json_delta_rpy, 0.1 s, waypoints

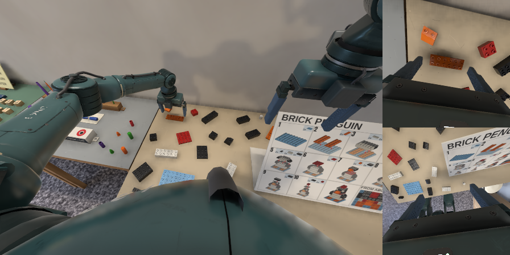R 351 -179 332, 0 0 -100, 0 -100 0, 110. L 619 195 47, 13 -2 -99, -7 -100 1, 110. Base. Head 10 50. Camera 105 13 559, 63 11 -76, 17 -99 0

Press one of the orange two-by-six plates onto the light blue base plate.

{"right": {"position": {"x": 0.1, "y": 0.8, "z": -0.3}}, "left": {"position": {"x": -1.6, "y": -3.5, "z": -15.3}, "rotation": {"roll": 0.0, "pitch": -0.1, "yaw": 0.1}}, "base": {"forward": -0.5, "left": 0.0, "turn_left": 0.0}, "head": {"pan": -0.4, "tilt": -0.1}}
